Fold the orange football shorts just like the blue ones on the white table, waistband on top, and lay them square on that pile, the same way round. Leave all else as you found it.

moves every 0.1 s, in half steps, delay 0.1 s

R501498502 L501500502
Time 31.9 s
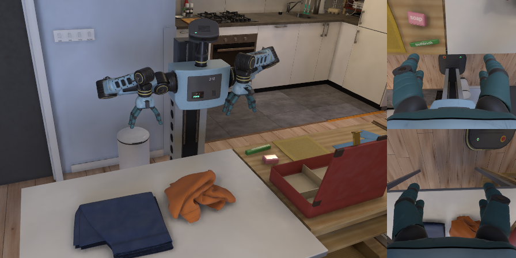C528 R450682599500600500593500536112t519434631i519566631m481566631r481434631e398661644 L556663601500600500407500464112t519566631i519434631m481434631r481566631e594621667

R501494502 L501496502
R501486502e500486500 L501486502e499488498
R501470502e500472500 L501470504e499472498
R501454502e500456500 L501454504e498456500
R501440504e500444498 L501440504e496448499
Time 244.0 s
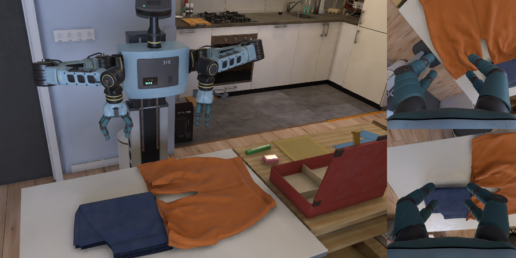C528 R432662536500600500595500532055t519463631i519535631m481535631r481465631e361616564 L515659568499600500481500402060t519538631i519462631m481462631r481538631e567602625

R511516530500456500500 L537508516500550498500m500499500
R511516530502456500500 L537510518500550498500t500502500
R511516530502456500500 L537510518500548500500
R511516530500458500500t500501500i500498500m500498500r500502500 L537512518500548500500e518510527
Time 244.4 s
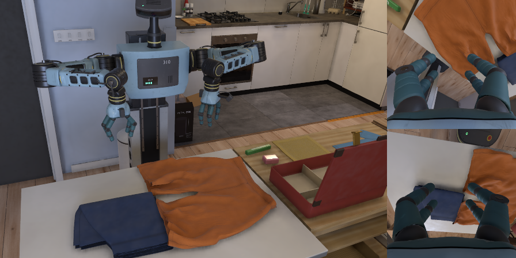C528 R434665540500600500584500554058t519462631i519537631m481537631r481463631e361617564 L521661570500600500455500411056t519536631i519464631m481464631r481536631e570604629

R513518530500458500500i500499500m500499500r500501500 L537512518500548500500
R513520530500458500500 L534512519500548500500
R515522531500458500500 L534514519500548500500
R515522531500458500500 L534514519500548500500
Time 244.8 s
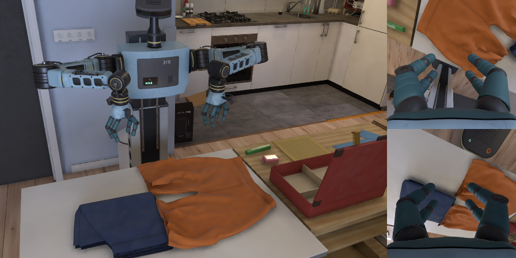C528 R436668545500600500569500572057t519463631i519536631m481536631r481464631e362618564 L527663573500600500433500426057t519537631i519463631m481463631r481537631e573606634

R515524531500458500500 L534516519500548500500
R515526531500458500500e508500494 L534516521500548500500t500499500i500502500m500502500r500498500
R517526531500458500500 L532518521500548500500i500501500m500501500r500499500
R517526531500458500500t500501500i500498500m500498500r500502500 L530518520498548500500
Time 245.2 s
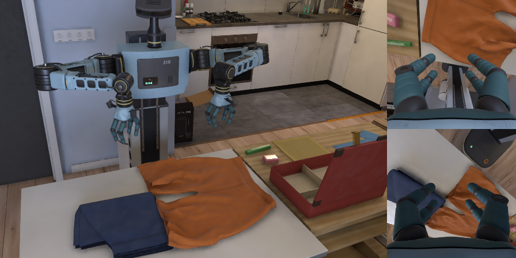C528 R438672549500600500550500587057t519463631i519536631m481536631r481464631e363619563 L532666576499600500415500447057t519537631i519463631m481463631r481537631e576609639

R517528531500456500500i500499500m500499500r500501500 L528518520500548500500
R517530531500456500500 L528518518500548498500
R519532532500458498500 L527520517500548498500
R519532532500458498500 L525520517500548500500e509510523
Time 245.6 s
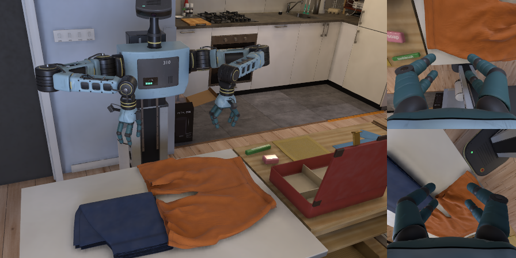C528 R441676554500600500528500596055t519464631i519535631m481535631r481464631e365619561 L537669579500600500404500471056t519536631i519464631m481464631r481536631e578612643

R520534534500458500500 L523520516500548500500e507510520
R520534534500458500500 L521520516500548500500e507510520
R521536532500458500500 L519522515500550500500e506510518
R521536532500458500500t500501500i500498500m500498500r500502500 L519522513500550500500
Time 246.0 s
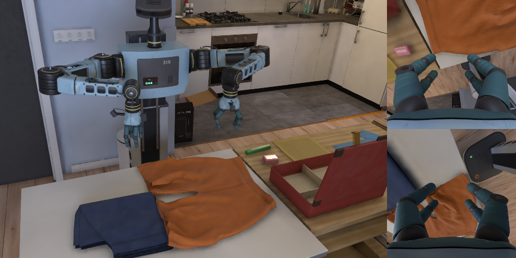C528 R444682559500600500505500600055t519464631i519535631m481535631r481464631e368621559 L541672581500600500400500498056t519536631i519464631m481464631r481536631e580614647

R521536532500458500500i500499500m500499500r500501500 L517522513500550500500
R522536535500458500500 L517524513500550500500t500499500i500502500m500502500r500498500
R523536533500458498500 L515526512498550500500i500501500m500501500r500499500
R521536532500460498500 L515526512498550500500
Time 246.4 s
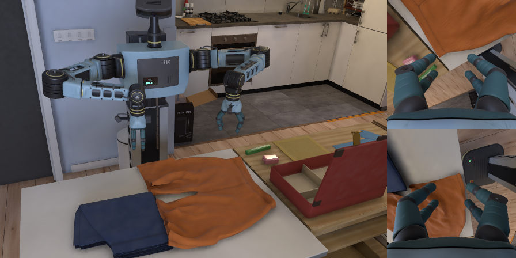C528 R448688564500600500481500598054t519465631i519535631m481535631r481465631e372623557 L544676583500600501403500526056t519536631i519464631m481464631r481536631e580616650

R514526524500470498500 L513528512500550500500
L513528512500550500500
R502506507 L513530512500550500500
L512530511500550500500
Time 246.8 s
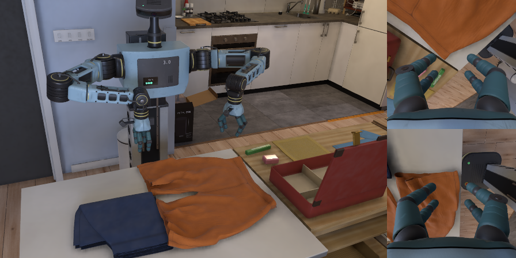C528 R451693568500600500464500593054t519465631i519535631m481535631r481465631e376625555 L547681585500600500414500552054t519535631i519465631m481465631r481535631e581618653

R500500502500500500500 L512532511500552500500
L510532511500552500500
L510532511500550500500
L508534510500550500500t500499500i500502500m500502500r500498500e500504502
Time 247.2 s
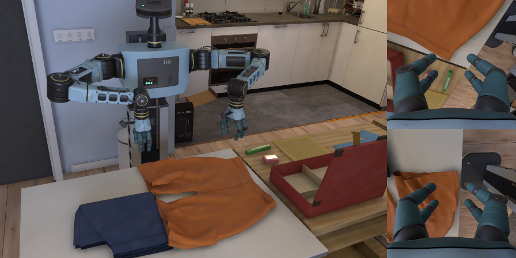C528 R451693568500600500463500593054t519465631i519535631m481535631r481465631e376625555 L549686586500600500433499574054t519535631i519465631m481465631r481535631e581620655

L506534508498550500500i500501500m500501500r500499500
L506532508498548500500
L502524507498534500500
hold
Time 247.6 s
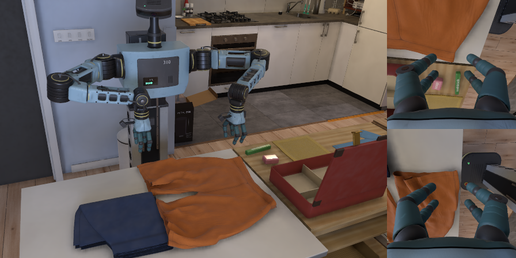C528 R451693568500600500463500593054t519465631i519535631m481535631r481465631e376625555 L550691587500600500456500590053t519535631i519466631m481465631r481534631e582621656

L500504502500508498500
hold
hold
L500498502500500500500
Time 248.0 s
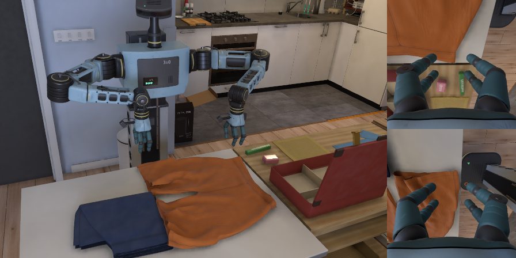C528 R451693568500600500463500593054t519465631i519535631m481535631r481465631e376625555 L551693588500600500463500593053t519535631i519466631m481465631r481534631e582622656

hold
hold
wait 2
R496500499 L496500499
R497500497
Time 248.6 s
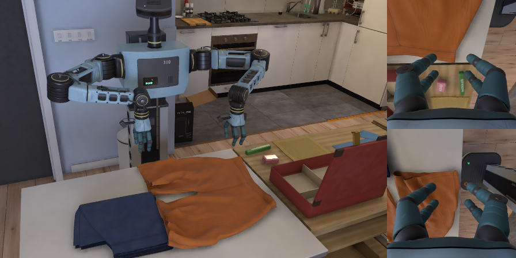C528 R451693568500600500463500593054t519465631i519535631m481535631r481465631e376625555 L551693588500600500463500593053t519535631i519466631m481465631r481534631e582622656

hold
R498500500 L498498501
hold
hold
R502522507498500500500 L503520505498500500500
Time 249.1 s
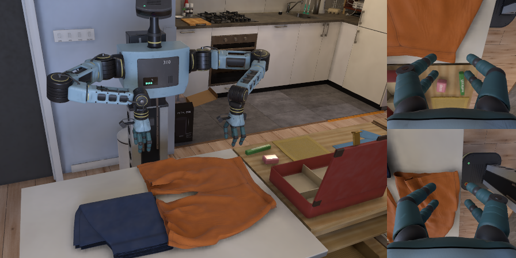C528 R451693568500600500463500593054t519465631i519535631m481535631r481465631e376626555 L550693587500600500463500593053t519535631i519466631m481465631r481534631e582622655

R505544512496500499500 L506542508496500499500
R508560517494500499500 L508558510494500499500
R508562517494500499500 L509564513494500499500
R508560517495500497500e524522494 L507562512495500497500
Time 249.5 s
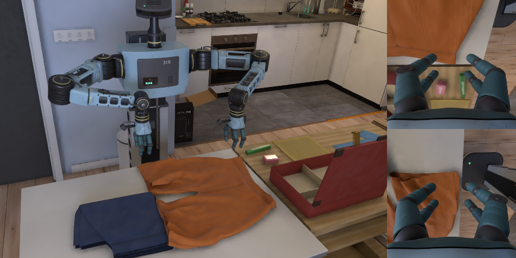C528 R451698569500600499463501593054t519465631i519535631m481535631r481465631e378628554 L551698588500600499463501593053t519535631i519466631m481465631r481534631e582623656

R507558514493500496500e520522495 L508558510495500497500
R505554514 L506554510493500496500
R503550511493500496500 L504548507492500498500
R504544509 L504542507492500498500
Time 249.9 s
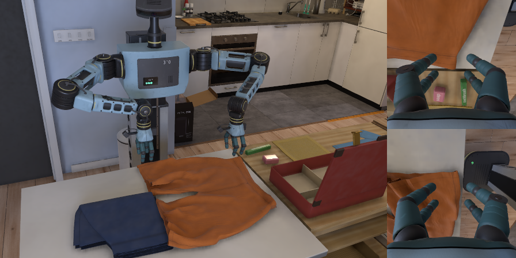C528 R453708571502600495463505593054t519465631i519535631m481535631r481465631e381632553 L553708589502600496463505593053t519535631i519466631m481465631r481534631e582626657

R502538507494500499500 L503538505494502499500
R501532504 L501532502
R499530504496500499500 L500530502
R498528501 L500526502498500500500
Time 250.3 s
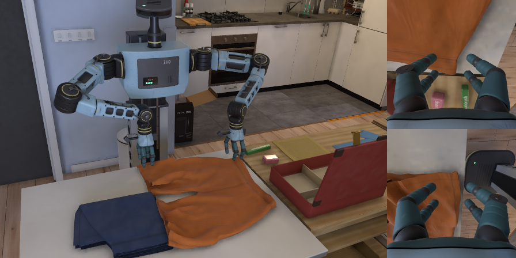C528 R454715572503600493463508593054t519465631i519535631m481535631r481465631e383636553 L553715590503600493464508593053t519535631i519466631m481465631r481534631e582628657

R498526501 L498524501
R498522500 L498522501
R498520500 L498520500
R500518500 L500518500
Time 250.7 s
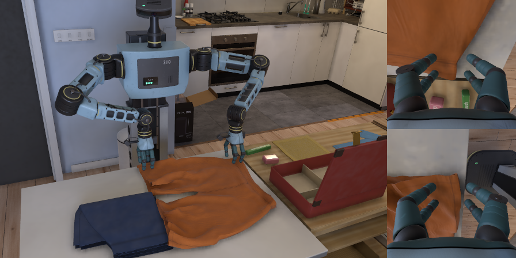C528 R454719572503600492463509593054t519465631i519535631m481535631r481465631e384638553 L553719590503600492464508593053t519535631i519466631m481465631r481534631e581629656

R500516500 L500516500
R500512498 L500510498
R500508498 L499506498
Lr500501500
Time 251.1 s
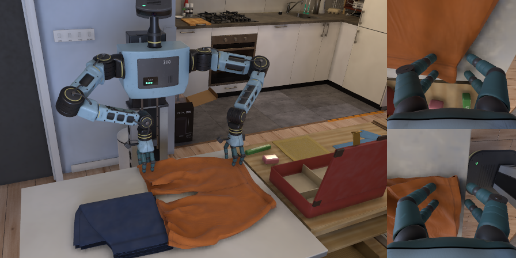C528 R454722572503600492463509593054t519465631i519535631m481535631r481465631e385639553 L554722590503600492464508593053t519535631i519466631m481465631r481534631e581630655

L500506498
hold
Rm500501500
Rr500499500
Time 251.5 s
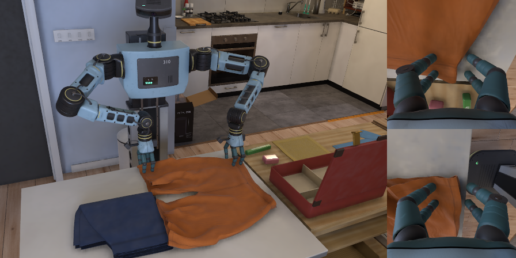C528 R454722571503600492463509593054t519465631i519535631m481535631r481465631e385639553 L554722590503600493464508593053t519535631i519466631m481465631r481535631e581630654

hold
Rt500503500i500496500m500495500r500504500 Lt500499500r500499500
Rt500506499i500490499m500490499r500510499 L500506500495500497500
R499500498498500500500t500506499 L500504500493500496500t500497500i500505499m500505499r500495500
Rt500506499i500490499m500490499r500509499 L500504498491500496500t500491499i500514498m500514498r500487498
R501502494496500499500t500505500i500490499m500489499r500507499 Lt500483497i500525494m500525494r500475495
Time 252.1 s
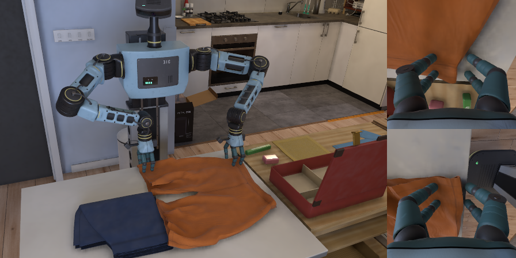C528 R454722572503600492463509593046t519470630i519532631m481533631r481471631e385639553 L553722590503600492464509593052t519535631i519466631m481466631r481535631e581630654

R502502492t500505500i500490499m500489499r500506499 L501506496493498496500t500477494i500531489m500531489r500468489
Rt500503500i500491499m500490499 L501504496t500482496i500523492m500523492r500477492
R502502490496502499500t500499500i500495499m500494499r500499500 L501500496494500499500t500493500i500507499m500507499r500493499
Rt500497501i500497500m500496500r500495501 L500498498496500499500t500500502i500497503m500499502r500501502
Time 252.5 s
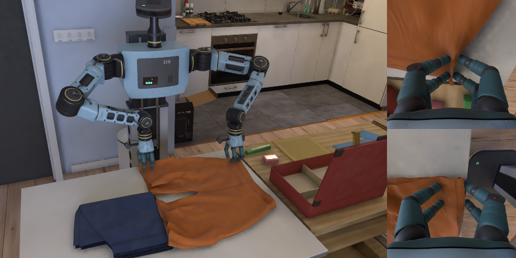C528 R454722572503600491463510592039t519475630i519530631m481532631r481477630e385639553 L554722589505599488464513592004t519514626i519494624m481492625r481509624e581631655

R501504490495502497500i500499500m500497500r500494501 L501498496t500506503i500489505m500492504r500508504
R501504490t500501500i500498500r500501501 L499500496498500500500t500511503i500483506m500485505r500515505
Rt500507499i500490499m500489499r500510499 L499500496496500499500t500512503i500482505m500483505r500516505
R502506490494500499500t500514496i500478495m500476495r500522494 L499500496i500488503m500489503r500511503
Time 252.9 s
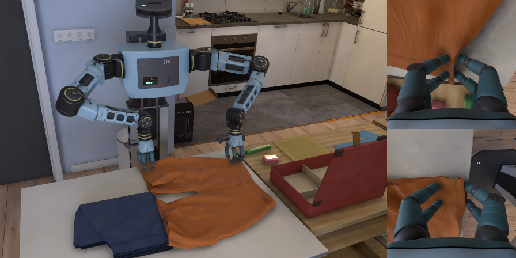C528 R454722571504599490464511593042t519472631i519530631m481534631r481474631e384639553 L554722589505599487464514592015t519517629i519486628m481486628r481515628e581631655

Rt500521492i500465487m500463487r500532486 Lt500509502r500508502
R503506488492500498500t500521491i500459483m500460484r500531484 L500504498499500498500t500506502i500499500m500499500r500505501
Rt500512496i500466487m500467488r500516492 L501506496497500497500i500501500r500505501
R506504475491502496500t500501502i500475492m500476493r500499503 Lt500499500i500505499m500506499r500496500
